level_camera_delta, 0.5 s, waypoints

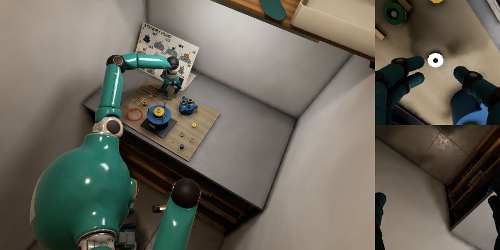R 55 786 184, 0 100 0, -16 0 99, 126, tips 0 -75 146, 12 74 147, -12 74 147. L 10 1076 986, 1 100 -1, 97 -1 25, 36, tips 0 29 145, 12 -24 146, -12 -24 146. Base. Camera 1145, 9 82 57, 99 -11 0

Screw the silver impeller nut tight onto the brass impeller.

L500540499500500500499t500498501i500498501m500498501 B500500500
